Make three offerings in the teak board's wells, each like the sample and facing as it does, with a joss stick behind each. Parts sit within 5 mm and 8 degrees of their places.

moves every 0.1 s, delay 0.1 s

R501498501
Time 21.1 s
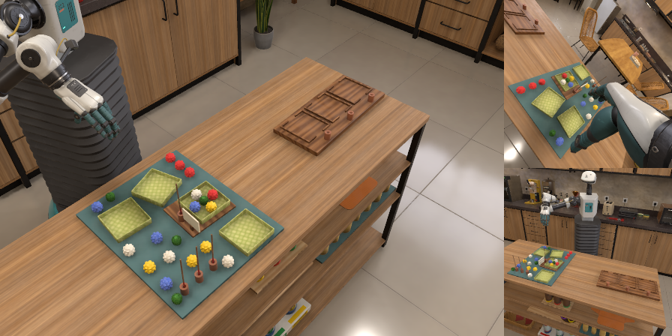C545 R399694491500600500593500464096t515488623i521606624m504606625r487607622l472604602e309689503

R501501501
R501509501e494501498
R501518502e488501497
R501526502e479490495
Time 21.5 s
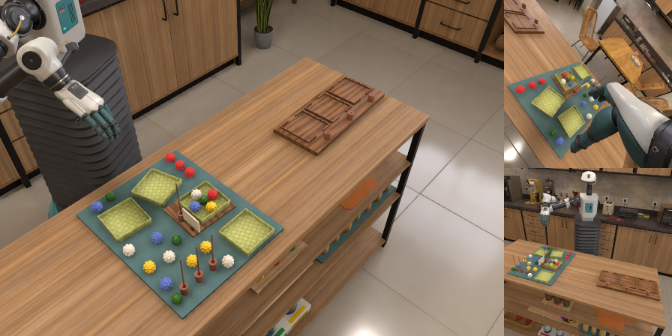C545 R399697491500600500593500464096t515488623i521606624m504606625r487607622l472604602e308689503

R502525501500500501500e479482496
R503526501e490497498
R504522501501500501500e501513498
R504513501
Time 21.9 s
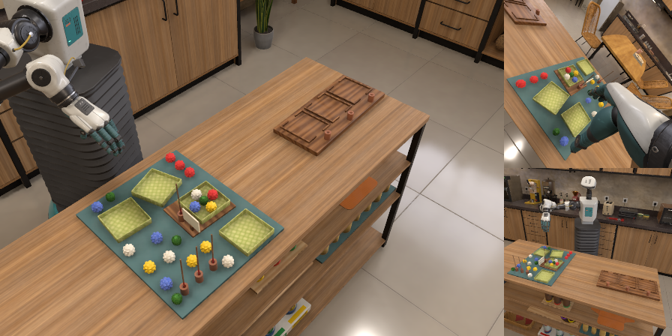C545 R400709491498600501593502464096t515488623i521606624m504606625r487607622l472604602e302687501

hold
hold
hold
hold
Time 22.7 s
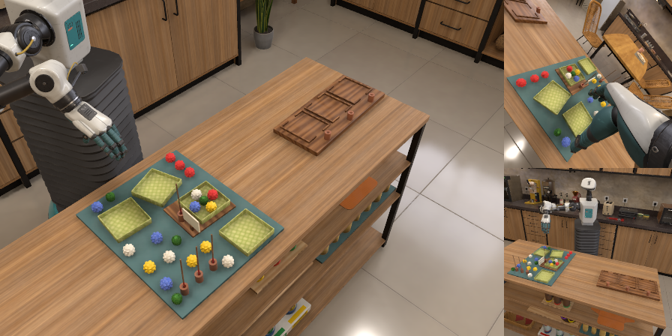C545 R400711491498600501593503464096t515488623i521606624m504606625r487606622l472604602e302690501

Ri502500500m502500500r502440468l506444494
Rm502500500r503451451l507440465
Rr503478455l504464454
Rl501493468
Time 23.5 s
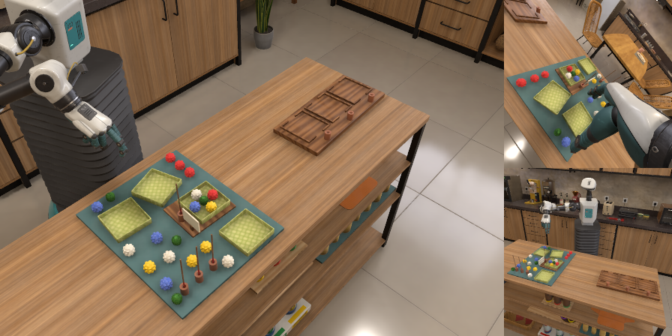C545 R400711491498600501593503464096t515488623i523606624m506606625r490540567l479539561e302690501

R503509494499505500500l500500499e505519501
R504515491499509499500e509528502
R504519488499512499500e510534504
R503526487499514499500
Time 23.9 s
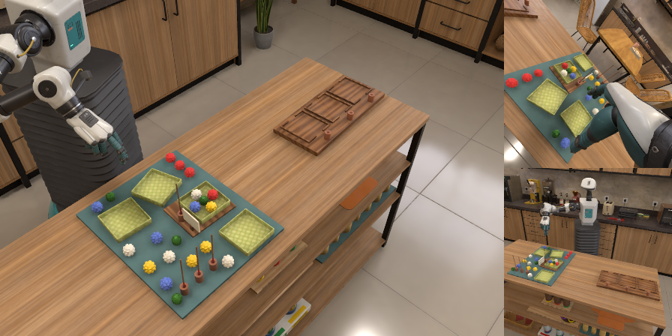C545 R401716488499600500590501455096t515488623i523606624m506606625r490540566l479539560e304696501

R502528488499516499500
R501528490499517499500
R499527493500517500500
R498524496500515500500
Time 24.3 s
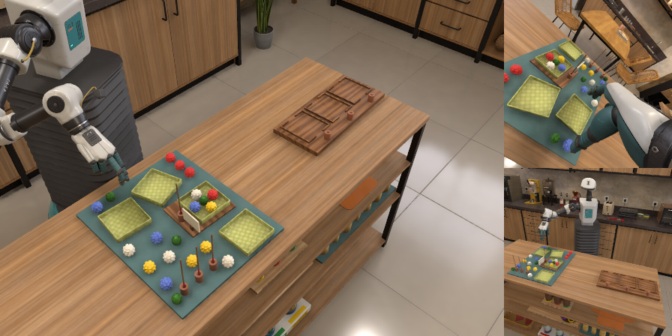C545 R402728482500600500577500436096t515488623i523606624m506606625r490540566l479539560e309713505

R497518498499512500500
R498511500499507500500
R499504501500503500500
R500499501500501500500
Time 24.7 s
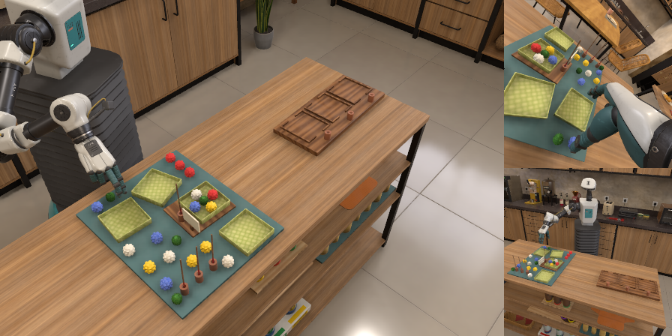C545 R401736481500600500567500426096t515488623i523606624m506606625r490540566l479539560e313725510

hold
hold
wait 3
R500497503
R500496503
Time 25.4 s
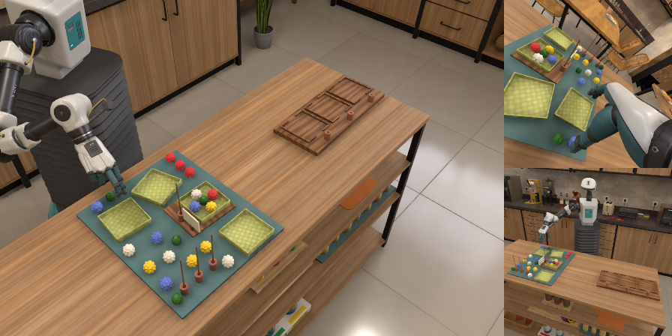C545 R401736481500600500566500425096t515488623i523606624m506606625r490540566l479539560e314726511

hold
hold
hold
R497507497t500510501i500486501m500489500
R494516494t500512501i500485501m500488500
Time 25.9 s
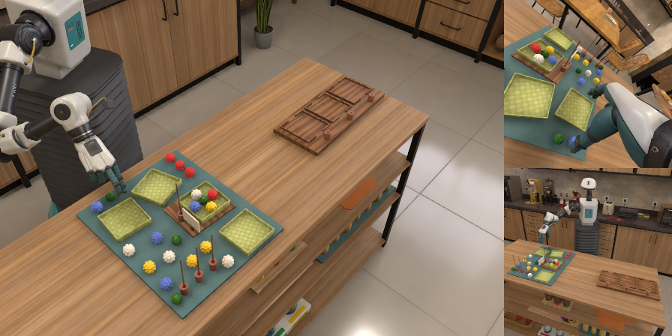C545 R401735481500600500567500425096t515488623i523606624m506606625r490540566l479539560e314726510

R495527495t500514501i500488500m500488500
R498533499t500512500i501489500m500488500
R500532501t500512500i501488500m500488500
R501523502t500512500i500488500m500488500
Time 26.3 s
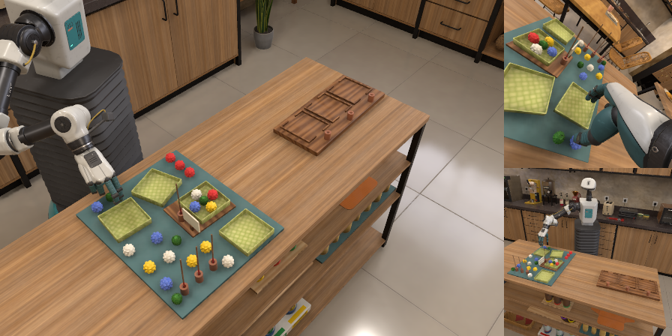C545 R399746479500600500566500425071t515504625i523588625m506591625r490540566l479539560e308725511

R500514502t500511500i500488500m500488500
R500507501t500510500i500488500m500488500
Rt500509500i500489500m500488500
R500499501t500510500i500494500m500490500
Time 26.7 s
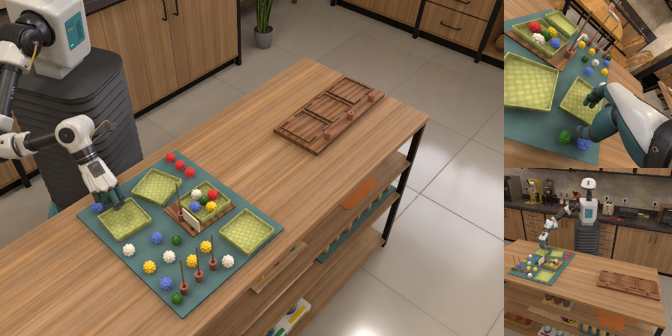C545 R399753479500600500566500425040t515518625i524571626m506575625r490540566l479539560e308731515

Rt500509500i500496500m500495500
Rt500504500m500497500
R500500502t500504500i500494500m500495500
R500510502500501500500t500505500i500494500m500495500
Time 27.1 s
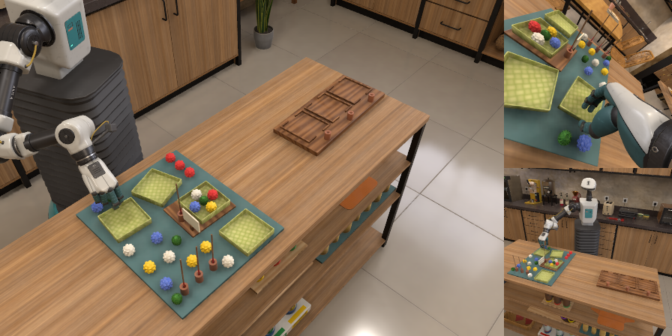C545 R399754479500600500566500425022t515528625i524564626m506566626r490540566l479539560e308731515

R499520502i500494500m500494500
R499519502t500505500i500494500m500494500
R500511501t500505500i500494500m500494500
Rt500505500i500493500m500494500
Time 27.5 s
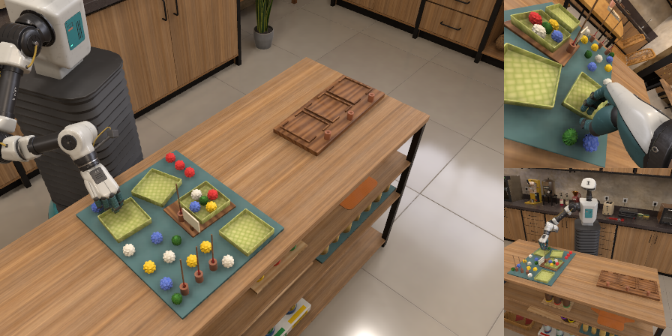C545 R399760480500600500566500425010t515533625i524557626m506558626r490540566l479539560e308735518

Rt500506500m500494500
Rt500506499
Rt500504499i499496499m500499499
Rt500508497i498494498m500497497r500500498l500500498
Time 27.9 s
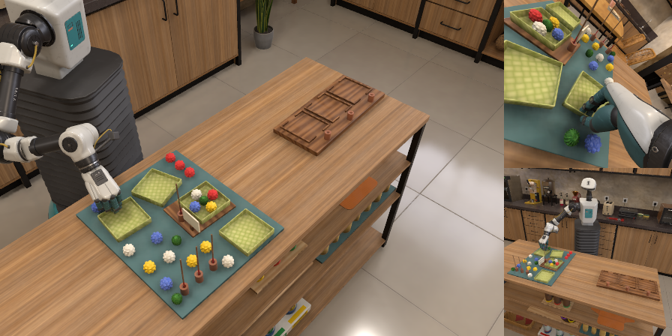C545 R399761480500600500566500425000t515537625i525552626m506552626r490540566l479539560e308737519

Rt501512495i498492497m500495496r500500497
Ri498493497r500500497l501500497
R500493501r500500497
R500486501i498495498r500500497l501501497
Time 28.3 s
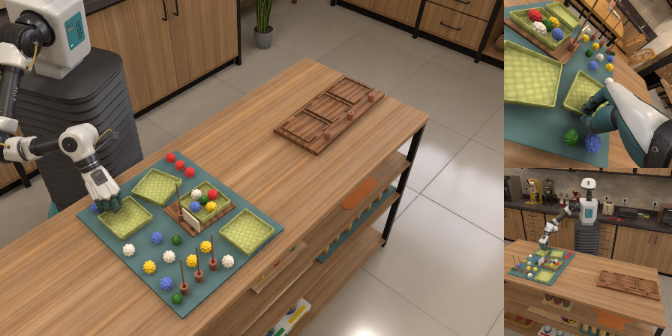C545 R399761479500600500566500425000t515538624i524550626m507552625r490540563l479539557e308737519

R502476500499501500500r500500497
R506469499
R514462496500502500500i498494498r500500497l500500498
R521459493500503500500
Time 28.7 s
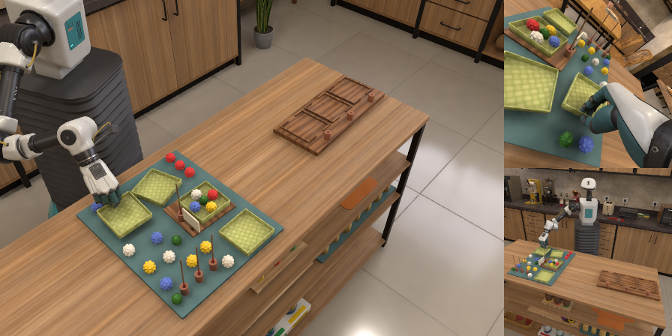C545 R400753479500600499565500424000t515538624i524551626m507553625r491540560l479540554e311734517

R527455492500503500500
R529452492500504500500t502511497r499501498l500501498
R530450493500504500500
R529451495499504501500
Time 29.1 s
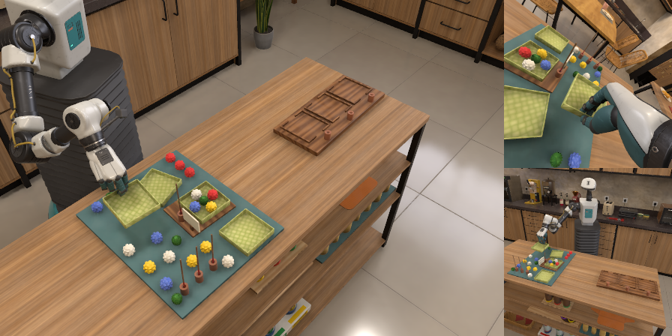C545 R411735475500600500561500421000t515538624i524551626m507553625r490540558l479540552e338737520

R529450497499504500500t502511496i498493497r500502499l500501499
R532452499499505500500
R540463501499506500500
R548477505500507500500
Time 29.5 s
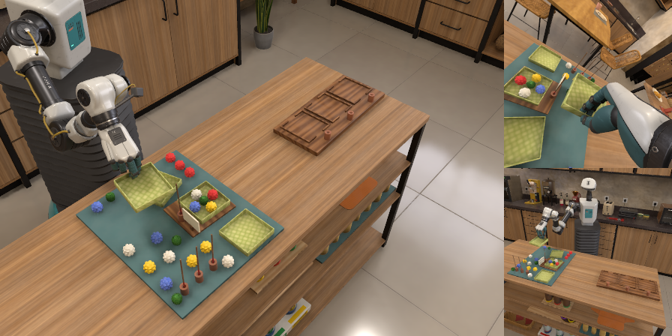C545 R423716473500600500557500418000t515538624i524551626m507553625r490542556l478542551e367726525

R553489511499508500500
R553497517499509500500
R550502525499509500500
R546507530499509499500
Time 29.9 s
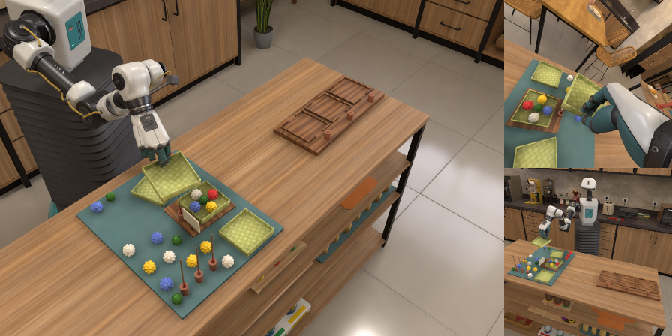C545 R444710477499600501547501412000t515538624i524551626m507553625r490543556l478542551e387713537

R538518531499507499500
R532531530499506499500
R525540527499505500500
R520543526500505500500
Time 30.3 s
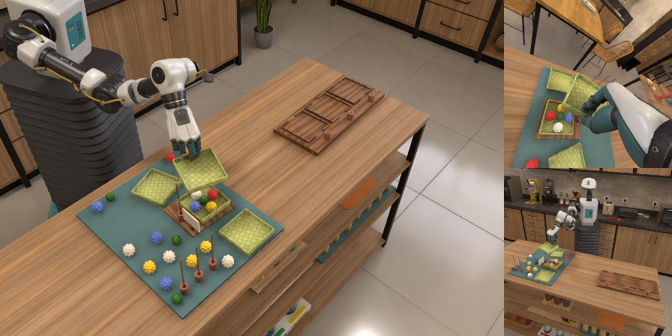C545 R461718489499600500537500407000t515538624i524551626m507553625r490543556l478542551e395710550

R517542525500504499500
R515540524500503499500
R512531520500503499500
R508521516
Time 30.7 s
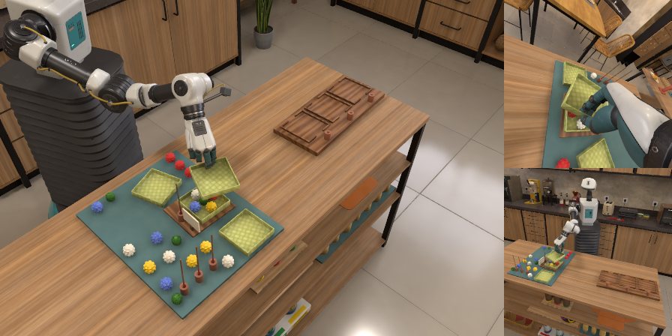C545 R469736499500600500532500405000t515538624i524551626m507553625r490543556l478542551e395716558

R504510509
hold
R499498501
hold
